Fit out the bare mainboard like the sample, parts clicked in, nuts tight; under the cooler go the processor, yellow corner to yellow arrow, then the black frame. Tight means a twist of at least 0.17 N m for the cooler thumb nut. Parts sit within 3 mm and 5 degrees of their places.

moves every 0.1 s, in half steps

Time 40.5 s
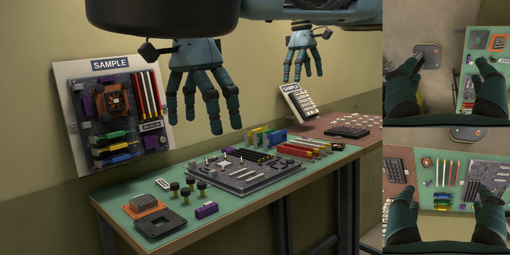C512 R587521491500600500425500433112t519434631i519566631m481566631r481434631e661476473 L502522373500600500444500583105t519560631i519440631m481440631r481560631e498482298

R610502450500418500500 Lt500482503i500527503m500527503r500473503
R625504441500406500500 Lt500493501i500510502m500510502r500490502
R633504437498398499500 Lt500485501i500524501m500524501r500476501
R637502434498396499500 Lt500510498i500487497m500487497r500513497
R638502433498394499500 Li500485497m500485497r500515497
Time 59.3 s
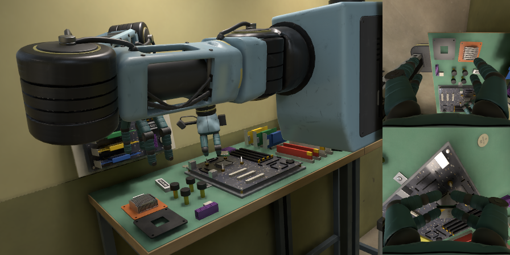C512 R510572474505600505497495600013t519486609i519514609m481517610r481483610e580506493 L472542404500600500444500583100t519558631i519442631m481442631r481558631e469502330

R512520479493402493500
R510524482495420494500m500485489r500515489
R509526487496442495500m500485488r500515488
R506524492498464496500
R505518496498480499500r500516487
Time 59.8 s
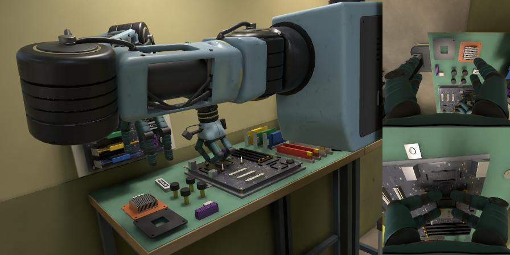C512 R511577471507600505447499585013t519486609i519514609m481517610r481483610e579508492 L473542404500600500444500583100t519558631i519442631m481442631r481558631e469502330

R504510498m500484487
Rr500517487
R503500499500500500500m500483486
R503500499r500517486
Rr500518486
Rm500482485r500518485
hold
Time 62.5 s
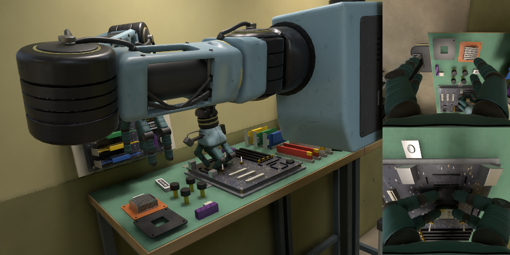C512 R511581470508600506443500582022t519481609i519519609m481517609r481483609e578510491 L473542404500600500444500583100t519558631i519442631m481442631r481558631e469502330

Rm500483482r500517482
R503498499r500516483
R503488499m500484484r500516484
R503474499m500484485
R503454499m500485486r500516485
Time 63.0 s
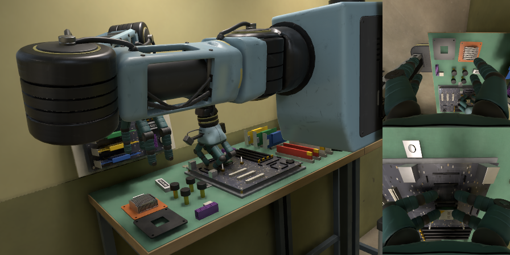C512 R511579470508600506443500582024t519480609i519520609m481517607r481482607e578509492 L473542404500600500444500583100t519558631i519442631m481442631r481558631e469502330

R503440499m500485487r500515486
R503440499r500515487
R503450499m500486488
Rr500514488
R503484499m500487489r500514489
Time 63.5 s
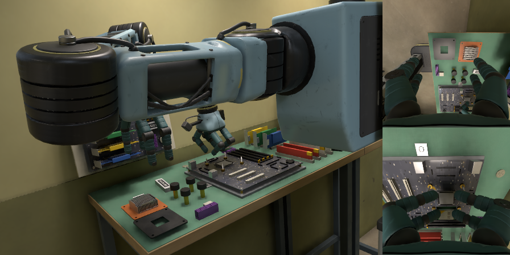C512 R511569470508600505443500582024t519480609i519520609m481517607r481482607e579505493 L473542404500600500444500583100t519558631i519442631m481442631r481558631e469502330

Rm500487490
Rr500513490
Rm500488491
Rr500512491
R503498499t500492503i500508504m500495498r500505498
R503494499502504501500t500480515i500522519m500508520r500493520
R503490502502516501500t500469521i500534522m500527529r500474529
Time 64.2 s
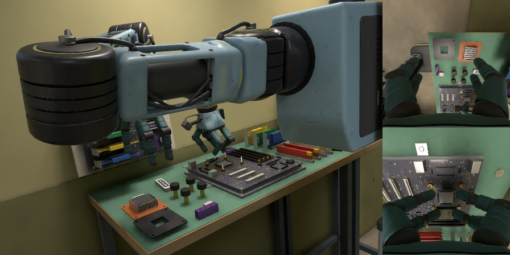C512 R511569470508600506444500583039t519472615i519527615m481517611r481483611e579504493 L473542404500600500444500583100t519558631i519442631m481442631r481558631e469502330

R505488506503532502500t500464517i500536517m500542524r500458525
R506488512504554505500m500538509r500462509
R509490516505576506500t500485501i500516501m500527498r500473497
R509492518505594506500r500486495
R511494520507608507500
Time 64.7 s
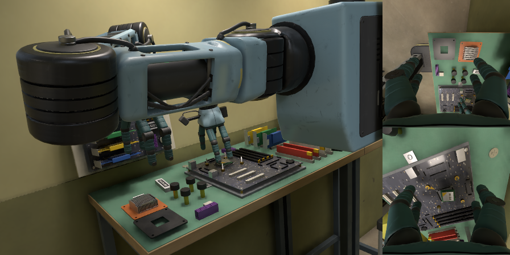C512 R512567473507600506478496597112t519434631i519565631m481563632r481437632e580503494 L473542404500600500444500583100t519558631i519442631m481442631r481558631e469502330

R510496521507614507500
R508496523507616507500
R508496523507618507500
R506498523507618507500
R506498523507618507500
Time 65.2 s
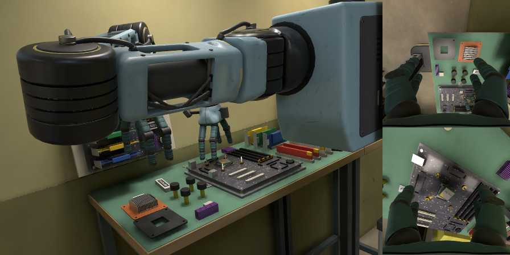C512 R513566477507600505554492584112t519434631i519566631m481565631r481434631e583503496 L473542404500600500444500583100t519558631i519442631m481442631r481558631e469502330

R503498524507618507500
R502498526507618507500
R499500526507618507500
R497500525505618506500
R495500525505618506500
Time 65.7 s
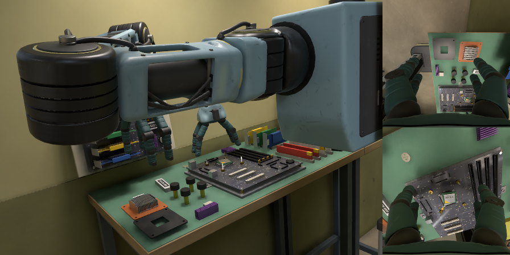C512 R513566482506600504598494519112t519434631i519566631m481565631r481434631e584504497 L473542404500600500444500583100t519558631i519442631m481442631r481558631e469502330

R492500526505618506500
R492500526505618506500
R489500526505618506500
R486500527505618506500
R483500527505618506500
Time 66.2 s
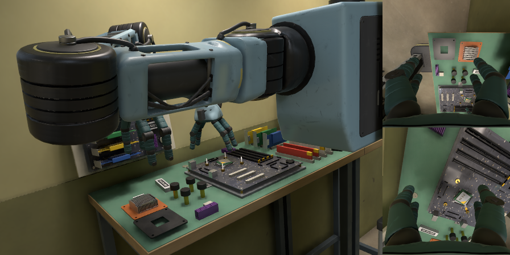C512 R510566487505600503581498442112t519434631i519566631m481565631r481434631e584504496 L473542404500600500444500583100t519558631i519442631m481442631r481558631e469502330

R483500527505618506500
R481500528505618506500
R481500528505618506500
R478504528504618505500
R478510528504618505500
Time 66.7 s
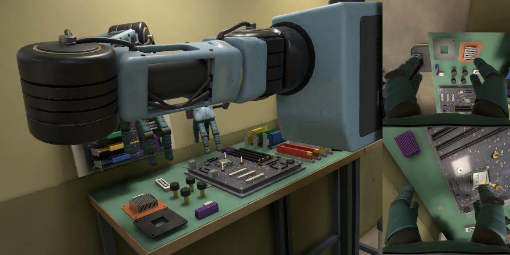C512 R506567493504600503514503401112t519434631i519566631m481566631r481434631e580505494 L473542404500600500444500583100t519558631i519442631m481442631r481558631e469502330

R475520529504616505500
R476530527504612505500
R479536524504600505500
R484538520504586505500
R488534514503564502500
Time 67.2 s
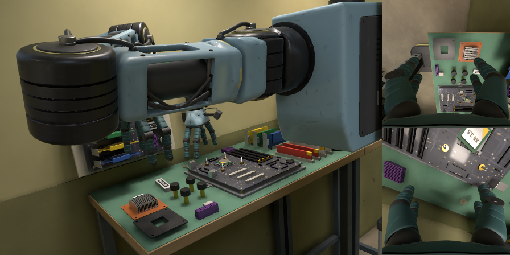C512 R501573498504600502444504418112t519434631i519566631m481566631r481434631e575509489 L472542404500600500444500583100t519558631i519442631m481442631r481558631e469502330

R493524510503542502500
R495514507502524501500
R501508503
hold
hold
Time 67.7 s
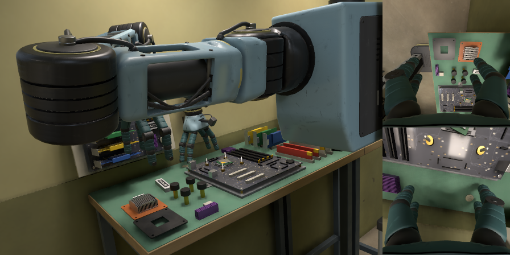C512 R500576500504600503428504430112t519434631i519566631m481566631r481434631e573510487 L473542404500600500444500583100t519558631i519442631m481442631r481558631e469502330

hold
R503498499
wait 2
R501502498
R499508497
R496516492
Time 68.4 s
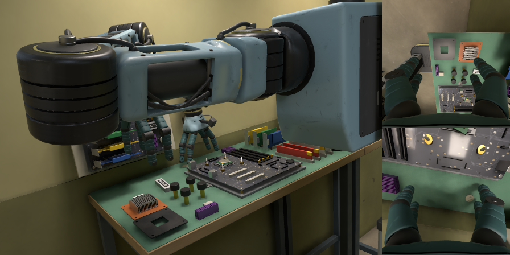C512 R499577500504600503429505430112t519434631i519566631m481566631r481434631e573511487 L473542404500600500444500583100t519558631i519442631m481442631r481558631e469502330

R494522491
R494520491
R499518494
R506510502501500503500
R514504507
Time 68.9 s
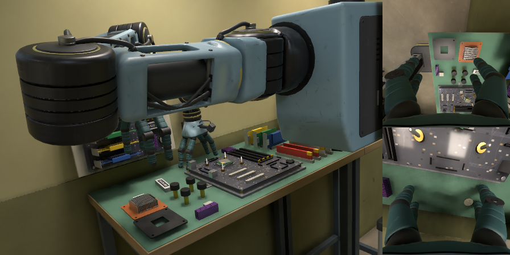C512 R498581499503600503429504430112t519434631i519566631m481566631r481434631e571513485 L472542404500600500444500583100t519558631i519442631m481442631r481558631e469502330

R520500514
R523500516
R525500517
R525498517
R525498517
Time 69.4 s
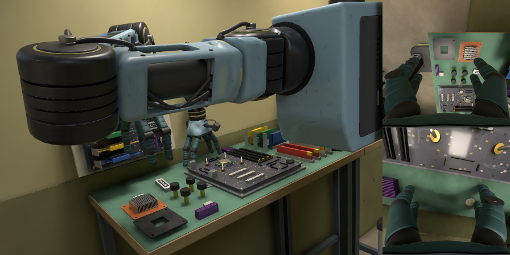C512 R502581502503600503428504430112t519434631i519566631m481566631r481434631e576512489 L473542404500600500444500583100t519558631i519442631m481442631r481558631e469502330

R524498514
R521500515
R518500510
hold
R508498503
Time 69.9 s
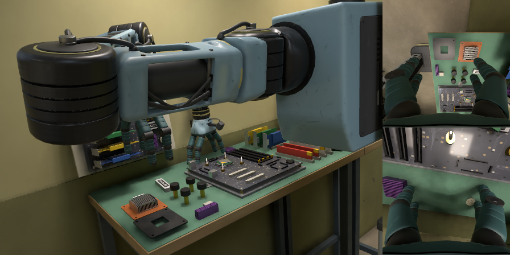C512 R505581505503600503428504430112t519434631i519566631m481566631r481434631e579512492 L473542404500600500444500583100t519558631i519442631m481442631r481558631e470502330

hold
hold
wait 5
Rt500501500i500499500m500499500r500501500
R503494499t500512500i500488500m500488500r500512500
R503488499t500512500
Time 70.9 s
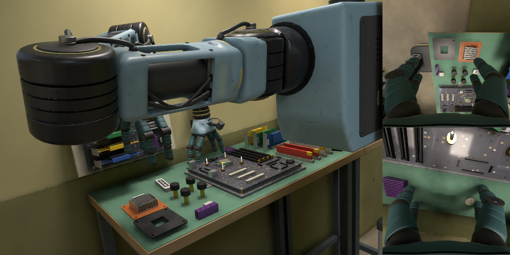C512 R506581505503600503428504430112t519434631i519565631m481565631r481435631e579512492 L473542404500600500444500583100t519558631i519442631m481442631r481558631e470502330

R502482497t500511500i500489500m500489500r500511500
R502478497t500510499i500490499m500490499r500510499
R501480496t500511499i500490500m500490500r500511500
R499484494t500511494i500489496m500489496r500511495
R497490491t500514486i500489489m500489489r500512488
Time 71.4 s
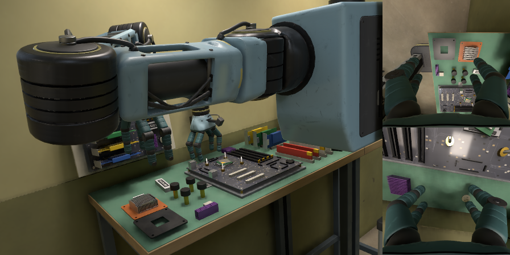C512 R505577504503600503428504430074t519456630i519546631m481546631r481455631e579511492 L473542404500600500444500583100t519558631i519442631m481442631r481558631e470502330

R495494489t500516483i500485484m500485484r500517482
R496498488499500502500t500513486i500485484m500485484r500514484
R496498488t500509490i500488487m500488487r500511488
R498500489t500508494i500491491m500491491r500508492
R497498491t500502498i500492495m500492495r500507496
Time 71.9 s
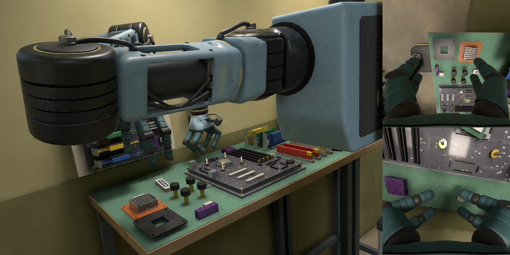C512 R504577502502600502428503430036t519475610i519527612m481527612r481474611e578510492 L473542404500600500444500583100t519558631i519442631m481442631r481558631e469502330

R495498489t500503499i500498498m500498498r500503498
R495498489499500502500t500502500i500497499m500497499r500503499
R495500489t500502499i500498499m500498499r500502499
R498500489499502502500t500503498i500495497m500495497r500505497
R498500489t500501499i500498499m500498499r500502499
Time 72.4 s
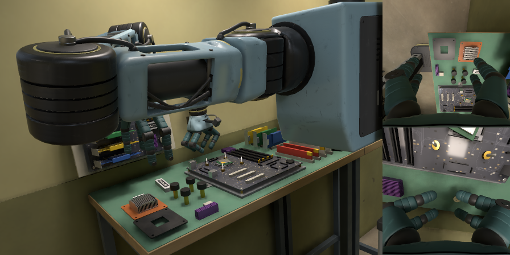C512 R502577500502600502428502430027t519479608i519522609m481521609r481479608e577511491 L473542404500600500444500583100t519558631i519442631m481442631r481558631e469502330

R496498488t500500501i500499501m500500501r500500501
R495498489499500502500i500501501m500501501
R495498489
R495498489
R496498488499500502500
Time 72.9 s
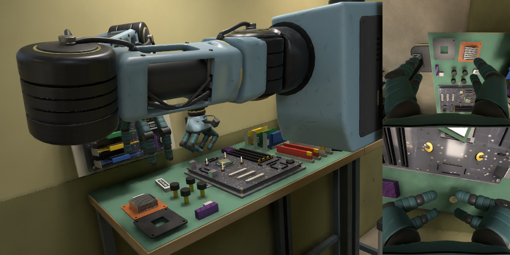C512 R501577498501600501428502431027t519479609i519521609m481521609r481479609e576511490 L473542404500600500444500583100t519558631i519442631m481442631r481558631e469502330

R496498488
R496498488
R495500489499502502500
R497500491
R497500491
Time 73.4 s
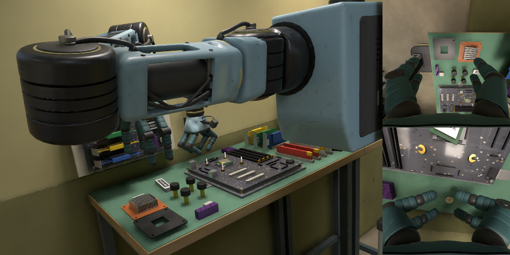C512 R500577496500600501427501431027t519479609i519521609m481521609r481479609e575511489 L473542404500600500444500583100t519558631i519442631m481442631r481558631e469502330

R497500491
R498506492
R500510493
R501518496
R501520498499500502500
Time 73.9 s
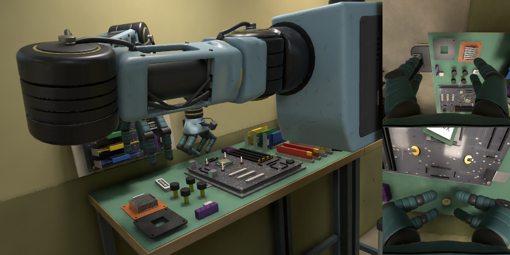C512 R499578495500600501427501431027t519479609i519521609m481521609r481479609e575512488 L473542404500600500444500583100t519558631i519442631m481442631r481558631e469502330

R503522499
R503518499
hold
R503506499
hold
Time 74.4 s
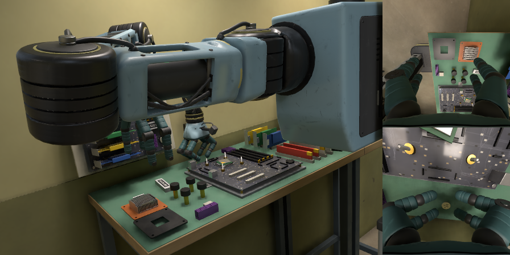C512 R499582495500600500427500431027t519479609i519521609m481521609r481479609e574513488 L473542404500600500444500583100t519558631i519442631m481442631r481558631e469502330

hold
hold
R503500499
R502504501
R501512503
R499518504
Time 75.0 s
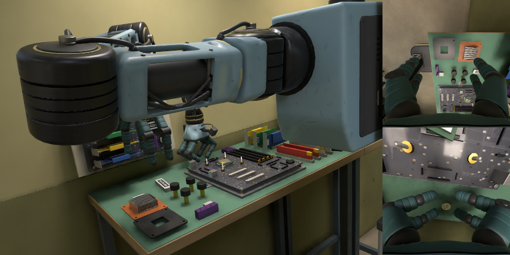C512 R498583495500600500427500431027t519479609i519521609m481521609r481479609e574514487 L473542404500600500444500583100t519558631i519442631m481442631r481558631e469502330

R499522504
R501520503500500500500
R502516501
R503510499
hold
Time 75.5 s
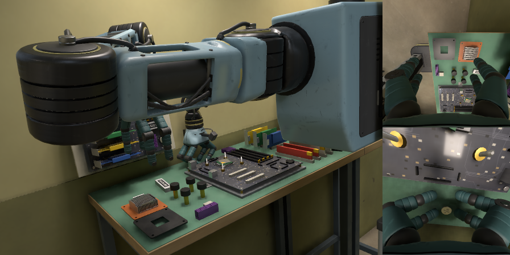C512 R498587496500600500427500431027t519479609i519521609m481521609r481479609e573516486 L473542404500600500444500583100t519558631i519442631m481442631r481558631e469502330

R503502499
hold
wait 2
Rt500505500i500495500m500495500r500505500
hold
Rt500505500i500495500m500495500r500505500
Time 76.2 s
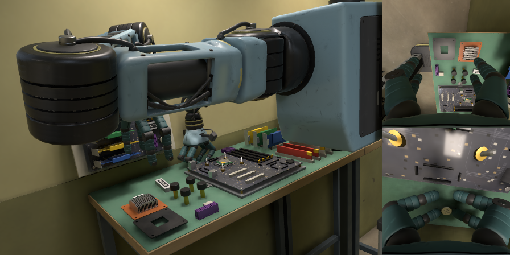C512 R498587496500600500427500431019t519483609i519518609m481517609r481483609e573516485 L473542404500600500444500583100t519558631i519442631m481442631r481558631e469502330

Rt500505500i500495500m500495500r500505500
Rt500505500i500495500m500495500r500505500
Rt500505500i500495500m500495500r500505500
Rt500505500i500495500m500495500r500505500
Rt500505500i500495500m500501500r500500499
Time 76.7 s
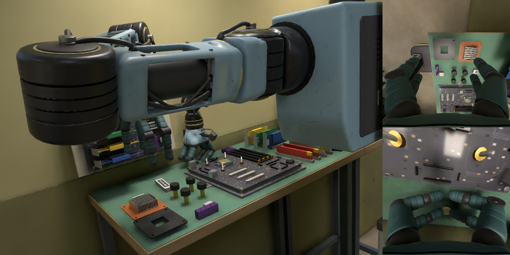C512 R498587496500600500427500431005t519490609i519511609m481513610r481487610e573516485 L473542404500600500444500583100t519558631i519442631m481442631r481558631e469502330

Rt500505500i500495501
Rt500505500i500495500r500499499
Rt500502500i500497500m500499500r500501500
Rt500501499i500498498m500496499r500504499
R504496498t500502498i500496497m500494498r500506498
R504492498
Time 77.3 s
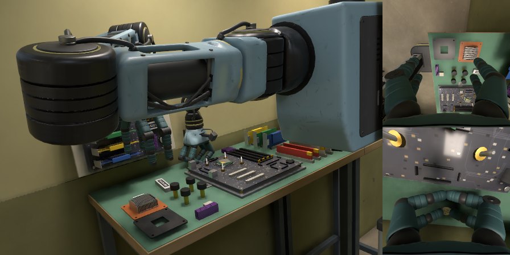C512 R498587496500600500427500431000t519494609i519507609m481513609r481487609e573516485 L473542404500600500444500583100t519558631i519442631m481442631r481558631e469502330

R508482496t500502498
R513470495500498500500t500502498
R530458489500494500500e528470534
R547448481500488500500
R572444470500482500500
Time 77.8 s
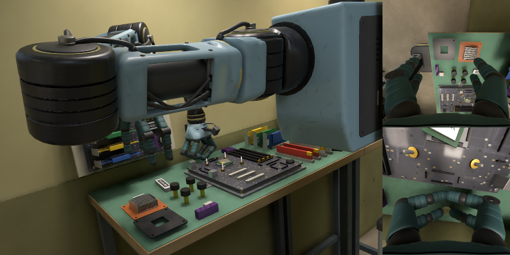C512 R501581494500600500429500429000t519494609i519507609m481513610r481487610e577512490 L472542404500600500444500583100t519558631i519442631m481442631r481558631e469502330

R593446460498476499500t500501500i500499499m500496498r500504498
R613456452498472499500
R625468446498470499500
R635480442499468497500t500501499
R639488440499466497500
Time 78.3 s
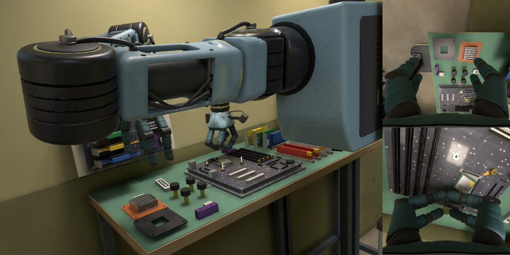C512 R521573485499600501443500418000t519494609i519507609m481513610r481487610e596506502 L473542404500600500444500583100t519558631i519442631m481442631r481558631e470502330

R640496439499466497500
R640500439497466498500
R640506439497466498500
R640510439498464496500
R633514441499466497500
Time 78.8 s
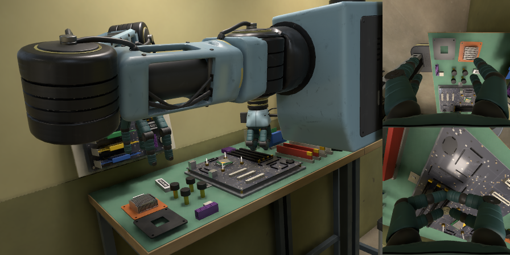C512 R548573473499600500463500407000t519494609i519507609m481513610r481487610e616505507 L473542404500600500444500583100t519558631i519442631m481442631r481558631e470502330

R622518446499468497500
R603522452498474499500
R581524464498480499500e549504495
R557522474498486499500e532504496
R533516484e514500497
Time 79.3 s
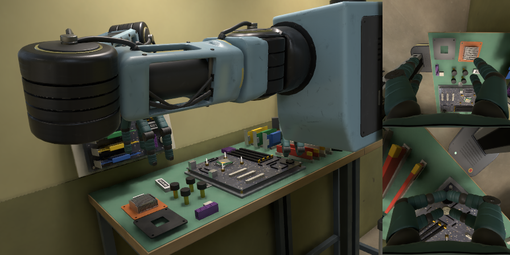C512 R567577464499600500480500402000t519494609i519507609m481513610r481488610e629506507 L473542404500600500444500583100t519558631i519442631m481442631r481558631e469502330

R517510493e508504498
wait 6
Rt500500499
hold
hold
R503502499
